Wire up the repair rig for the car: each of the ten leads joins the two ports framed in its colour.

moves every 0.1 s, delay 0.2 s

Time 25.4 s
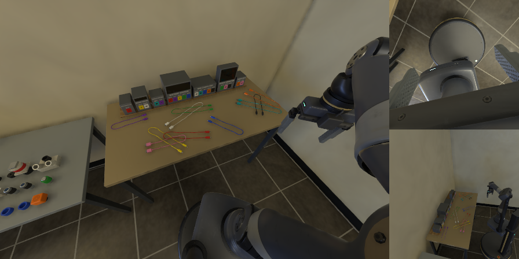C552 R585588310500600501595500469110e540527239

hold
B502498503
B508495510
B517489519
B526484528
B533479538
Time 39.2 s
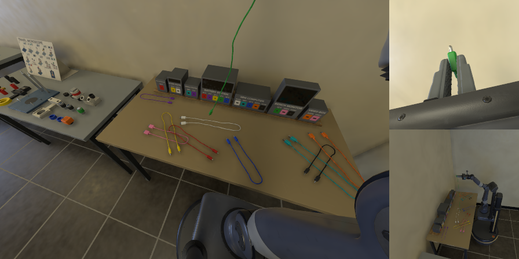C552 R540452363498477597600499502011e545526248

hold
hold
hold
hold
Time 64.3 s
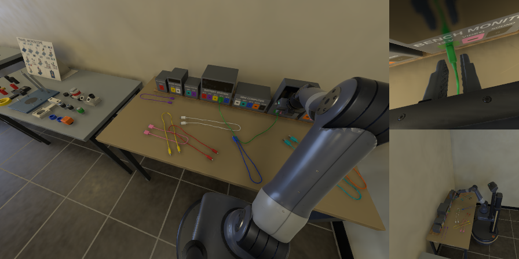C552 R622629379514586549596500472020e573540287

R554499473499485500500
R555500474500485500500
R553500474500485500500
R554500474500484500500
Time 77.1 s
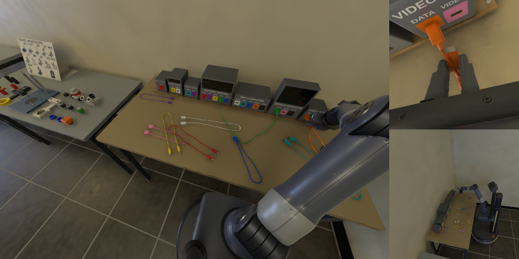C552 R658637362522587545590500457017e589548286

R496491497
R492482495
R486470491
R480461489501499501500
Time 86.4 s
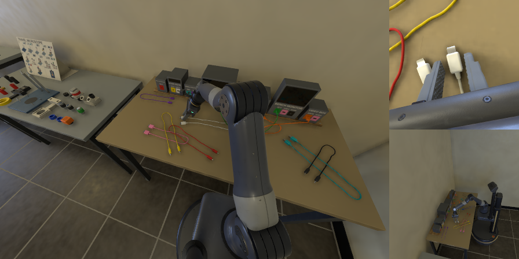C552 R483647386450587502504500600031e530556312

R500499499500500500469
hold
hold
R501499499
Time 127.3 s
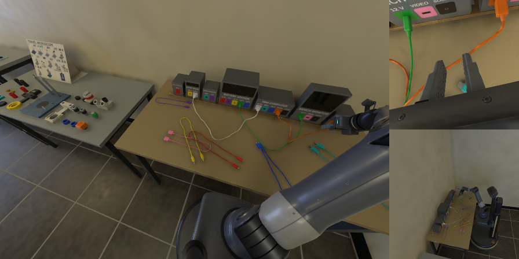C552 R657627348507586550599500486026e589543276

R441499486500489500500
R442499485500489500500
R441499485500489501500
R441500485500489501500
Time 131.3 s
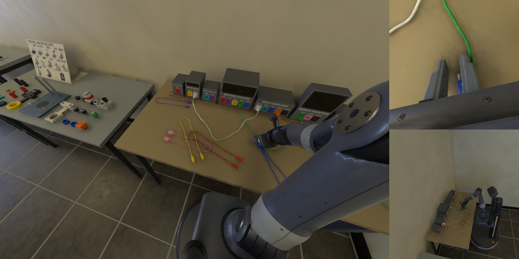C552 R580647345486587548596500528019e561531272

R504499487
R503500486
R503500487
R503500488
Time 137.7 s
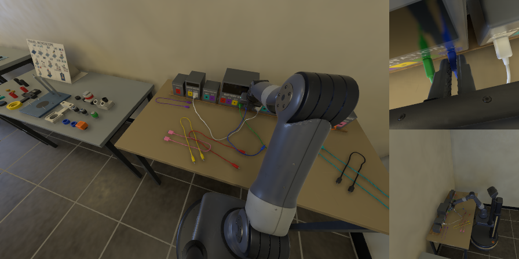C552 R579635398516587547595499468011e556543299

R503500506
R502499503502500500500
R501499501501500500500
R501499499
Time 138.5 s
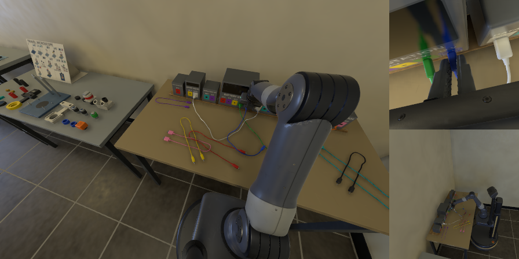C552 R579635397516587547595500468011e556543298

R501499499500500500510
R501499499500500500509
hold
hold
R499496497
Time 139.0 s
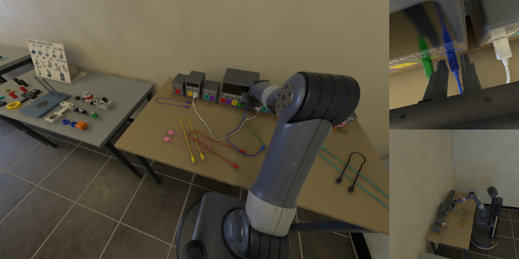C552 R579635397516587547595500468020e556543298

R498489494
R497483486
R497481475500501500500
R498483463500505500500
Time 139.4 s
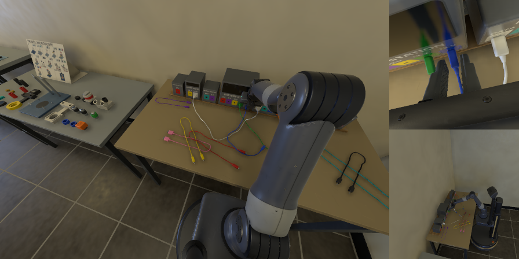C552 R578632395516587547595500468020e555540295

R502489451500509500500
R505495444500511500505
R507498441500512500500
R508499441500513500500
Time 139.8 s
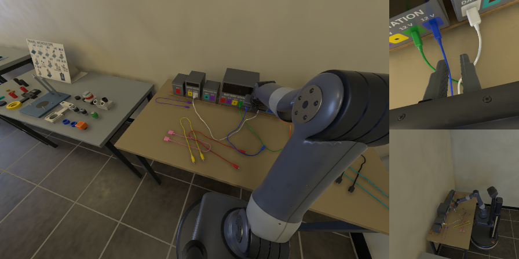C552 R579627372522586545590500456025e552532278

R508499441500513500500
R508501443500512500500
R509503443499512500500
R510509448499512500500
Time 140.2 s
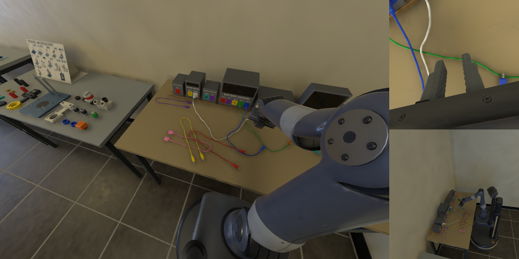C552 R582627350529586542581500442025e548527260

R510516457499510500500
R509520473499507500500
R507520489
R505515498
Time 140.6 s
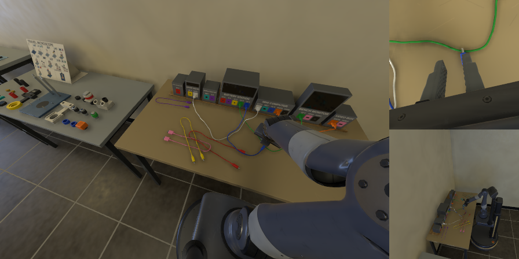C552 R586633332535586536572500431025e547526251

hold
R500501500
hold
hold
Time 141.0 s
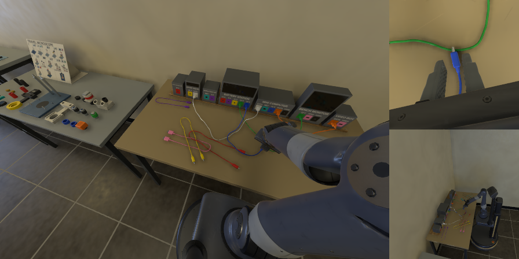C552 R587637331535587536571500430025e548526255

hold
hold
R501500501
hold
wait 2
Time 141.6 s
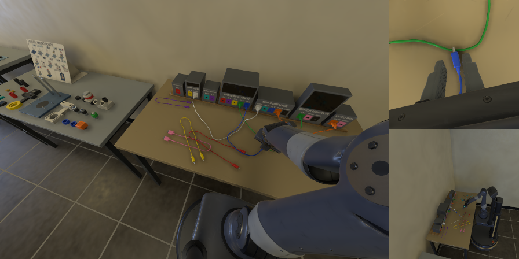C552 R587637332535587535572500430025e548527255

R500508500501501501500
R500516501501503501500
R501519502
R501516502
R501512500
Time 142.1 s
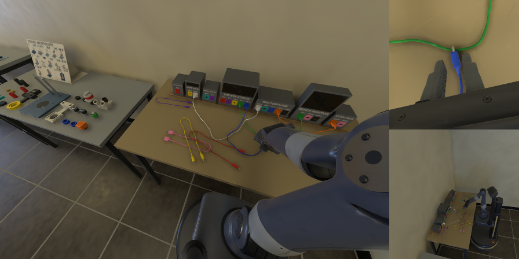C552 R587643332536587535570501428025e550527261

R500508499
R500505499
R500502500
hold
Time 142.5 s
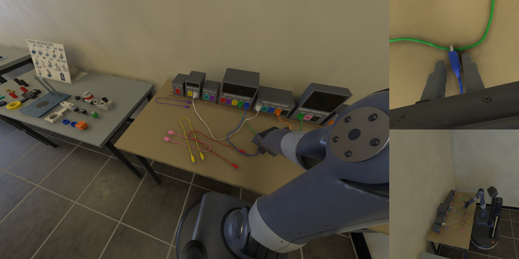C552 R588647333536587535570501428025e551528265

hold
R500500500500500500475
hold
hold
hold
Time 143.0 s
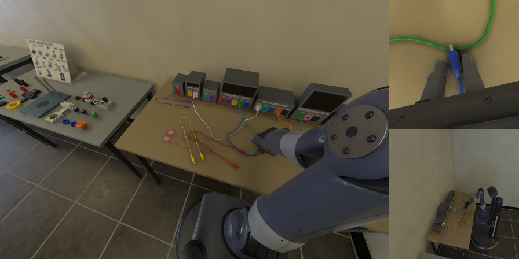C552 R587647333536587535570501428015e551528265

hold
hold
R501499499
R501493499
R501487499
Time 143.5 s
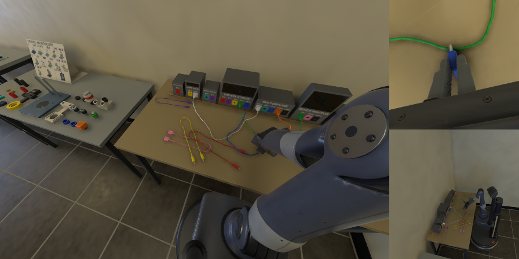C552 R588647333536587535570501428011e551528265

R501480500
R501477500
R500485500
R500495500
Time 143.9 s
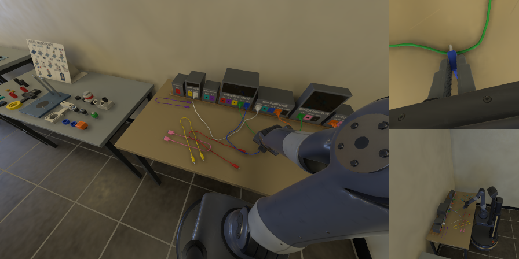C552 R588640333536587535570501428011e549527258

hold
hold
R501492501
R502484503499499499500
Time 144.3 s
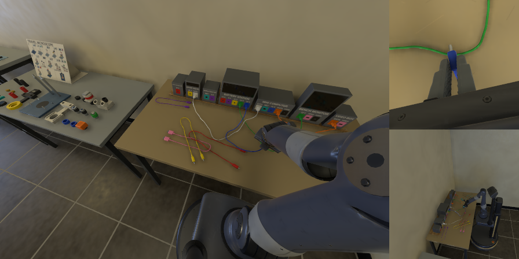C552 R588638333535587535570501428011e548527257

R504473507499497499500
R506464511500495500500
R509456516500492500500
R512453522500490500500
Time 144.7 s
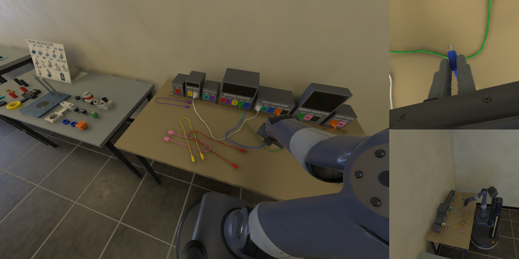C552 R589627336534587536573500431011e547526251

R516458530500489500500
R521467537500489500500
R525487542500489500500
R527506542500489500500
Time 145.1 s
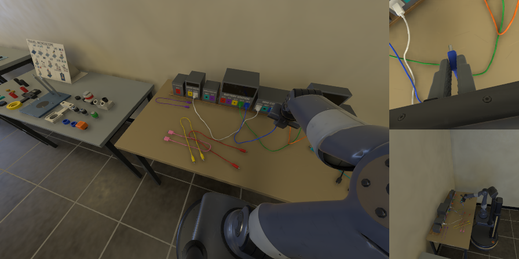C552 R596609348528587541583500444011e548526253

R522529530500489500500
R514545517501489500500
R511547519501489500500
R511542529500489500500
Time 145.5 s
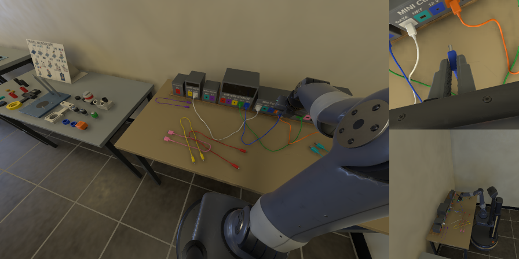C552 R605619362520587545591500458011e557530269

R511532534500492500500
R510523533500495499500
R507514527
R505506519
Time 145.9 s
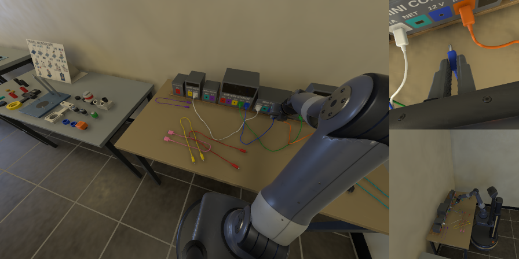C552 R610634376515587547595500470011e567538286

R503501509501500500500
R501500502
hold
hold
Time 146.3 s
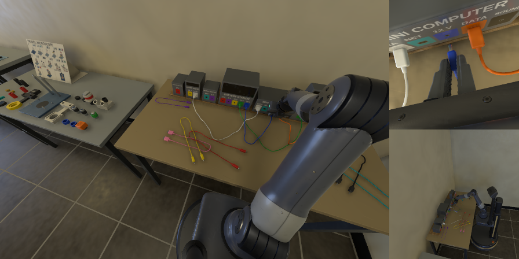C552 R611636381515587547596500470011e568541290

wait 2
R499499498
hold
R500498499
hold
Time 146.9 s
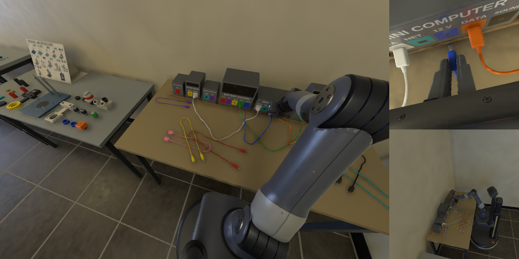C552 R611636381515587547596500470011e568540290

hold
R502500504
R504500508
R504500507
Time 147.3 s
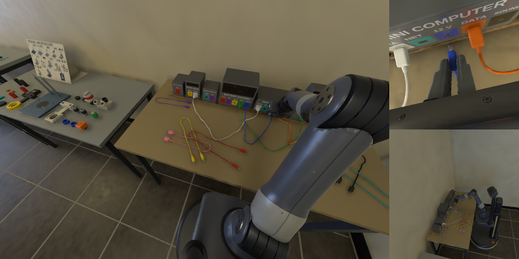C552 R611636382515587547596500470011e569541291

R502499504
R501500503
R502499505
R503499508
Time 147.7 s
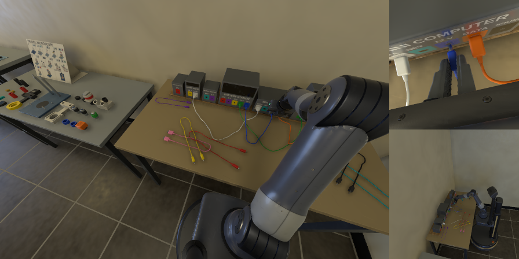C552 R612636384515587547596500471011e570542293

R504499511
R505500512502500499500
R505501511503500499500
hold
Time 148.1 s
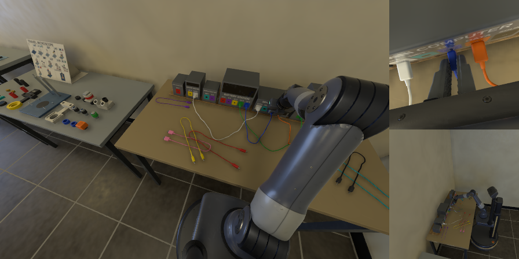C552 R613636387514587546596500471011e571544295

hold
R503500505502500499500
R502500502501500499500
R501500500
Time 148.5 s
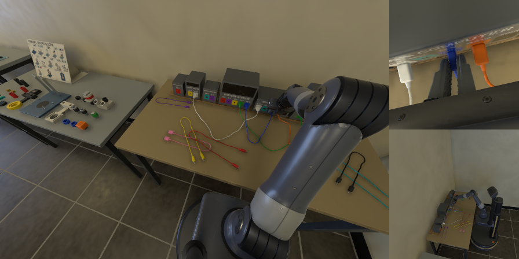C552 R613636387514587546596500471011e571544295

R501500499
R501500499
hold
hold
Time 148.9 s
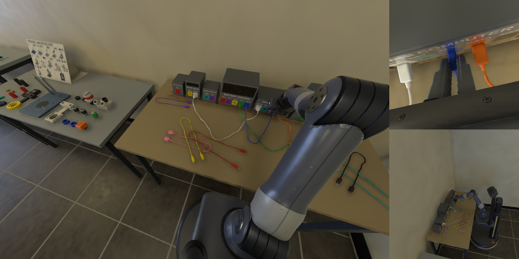C552 R613636386514587547596500471011e570543294

R501500499500501500510
R501500499500501500509
hold
hold
R499495497
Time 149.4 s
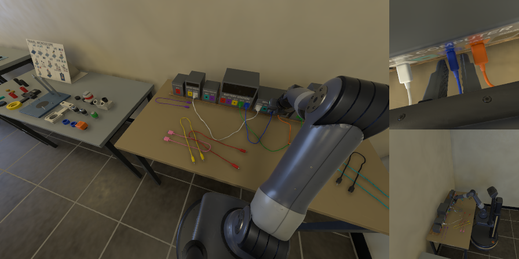C552 R613636386515587547595500470020e570543294

R498489494
R499483486500502500500
R502480475500506500500
R507483468500514500500
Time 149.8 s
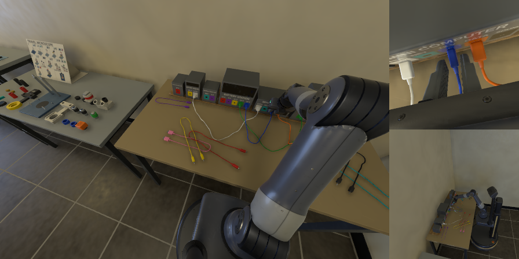C552 R613631382516587547595500468020e569541291

R514490468500523500500
R518496471500529500505
R518498474500530500500
R518499476500531500500
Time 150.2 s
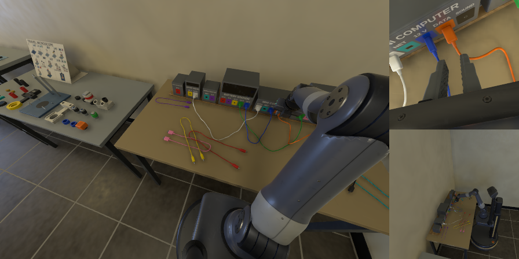C552 R619627369531587538578500437025e565536283

R517499476500531500500
R517499476500531499500
R517499475500531499500
R517500475500531500500
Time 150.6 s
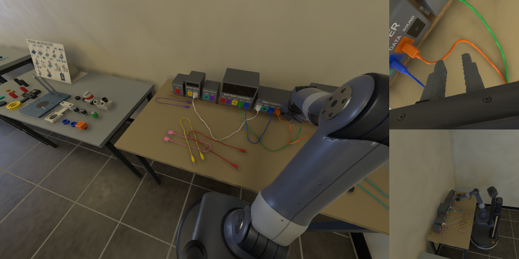C552 R625627360543587523547500412025e564535282

R516500474500531500500
R516500474500531499500
R515499475500530499500
R515499475500530500500
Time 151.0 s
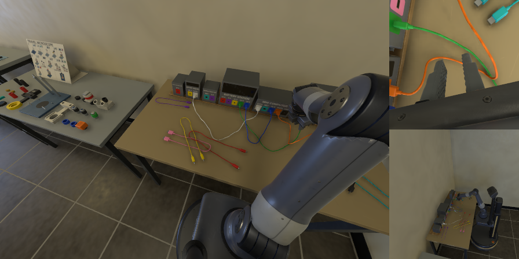C552 R632627349549587501502500400025e566537284

R514500475500530500500
R513500475500530500500
R513500475500531500500
R513499475500531499500
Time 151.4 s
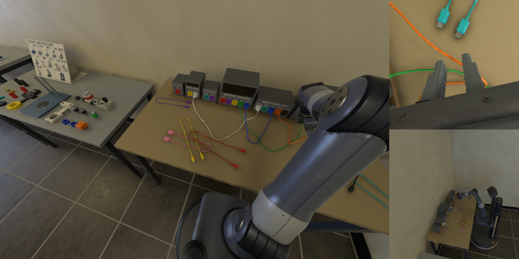C552 R639627337543587477453500412025e571540287

R513499475499530499500
R512499476499530500500
R512500476500530500500
R512500476500530500500
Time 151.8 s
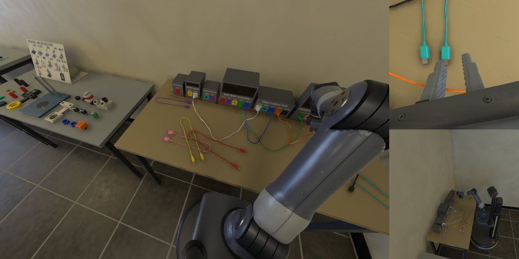C552 R644627328531587461422500438025e578544290

R511500477500530500500
R511500477500530500500
R511500477499530499500
R511500478499530499500
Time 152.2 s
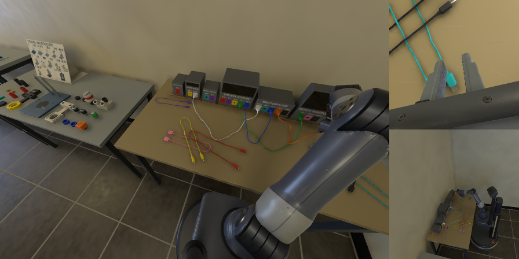C552 R649627318510587452402500479025e587549290

R511500479500530500500
R511500479500530500500
R510501479500530500500
R509503479500531500500
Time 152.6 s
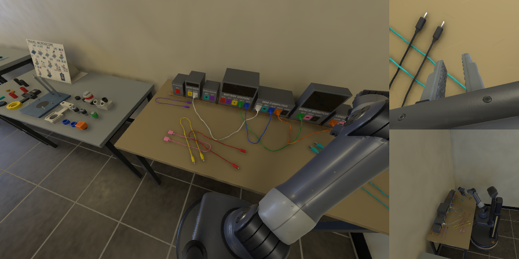C552 R654627309488587452403500524025e597555288

R509504479500530500500
R509508478500528500500
R508513477500525500500
R505517480499518500500
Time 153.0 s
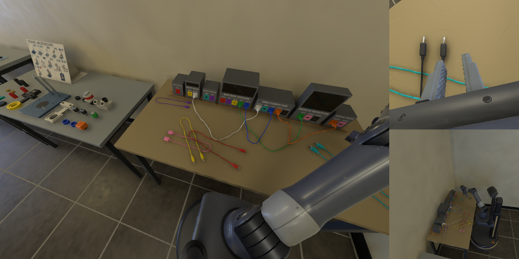C552 R659630299466587464427499568025e606559282

R500518486499509499500
R497513493500503499500
R497505497
hold
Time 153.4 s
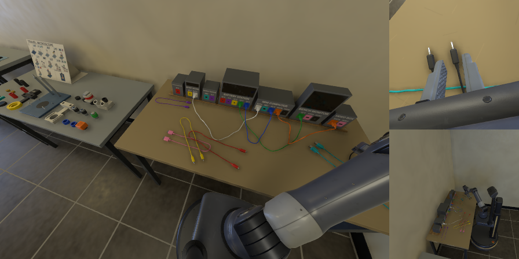C552 R659637294461586468436500577025e609561278

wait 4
R499500500
hold
hold
hold
R497508496500501500500
R495516493500502500500
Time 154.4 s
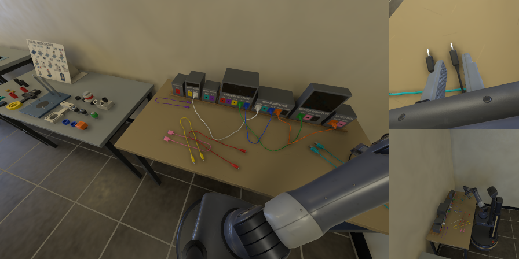C552 R659637294462587468436500577025e609561278

R496518494
R497516497
R498512499
R499508500
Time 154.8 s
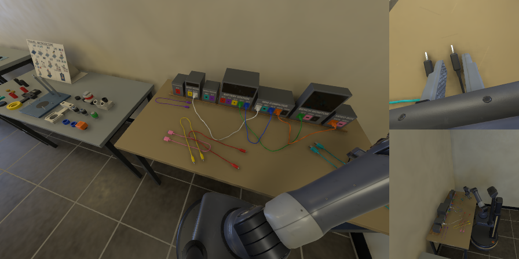C552 R658644292461587469437500578025e610561277

R499504500
hold
hold
R500500500500500500475
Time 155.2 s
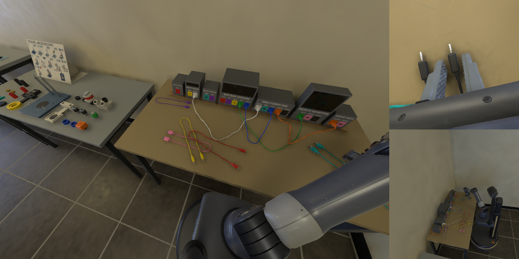C552 R657647292461586469437500578025e611562278

hold
hold
R499499499
hold
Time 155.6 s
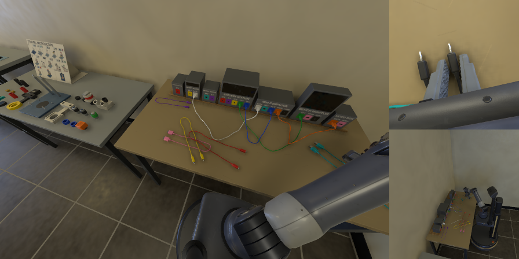C552 R657647292461586469437500578012e611562278

hold
R499498500
R499493500
R500486500
